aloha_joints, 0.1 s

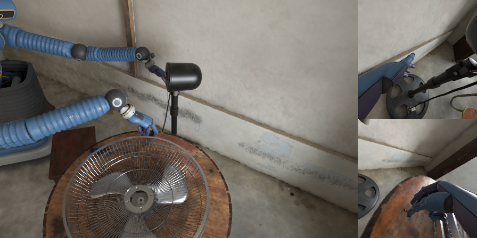R joints 146 73 -109 82 72 -66 37, 867 -741 718, 1 -6 -100, 91 -42 4, 15, tips 16 32 144, 23 61 143, 6 63 142, -9 28 62. L joints 103 -13 -43 44 50 -60 81, 1045 -356 650, -10 -87 -49, -88 -15 45, 5, tips 62 -120 84, 26 -137 132, -5 -143 138, -21 -132 135. Torso joints 12. Camera 765 -1476 1616, 23 65 -73, 96 -29 5
[1.791, -0.223, -0.748, 0.762, 0.876, -1.043, 1.408, 0.04, 0.062, -0.120, 0.084, 0.026, -0.137, 0.132, -0.005, -0.143, 0.138, -0.021, -0.132, 0.135, 2.548, 1.266, -1.900, 1.437, 1.250, -1.147, 0.645, 0.13, 0.016, 0.032, 0.144, 0.023, 0.061, 0.143, 0.006, 0.063, 0.142, -0.009, 0.028, 0.062, 0.012]

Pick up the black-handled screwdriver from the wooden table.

[1.791, -0.224, -0.748, 0.761, 0.876, -1.043, 1.407, 0.04, 0.062, -0.121, 0.084, 0.026, -0.137, 0.132, -0.005, -0.143, 0.138, -0.021, -0.133, 0.135, 2.560, 1.260, -1.879, 1.426, 1.258, -1.177, 0.628, 0.13, 0.016, 0.031, 0.144, 0.023, 0.062, 0.143, 0.006, 0.062, 0.142, -0.009, 0.029, 0.062, 0.012]
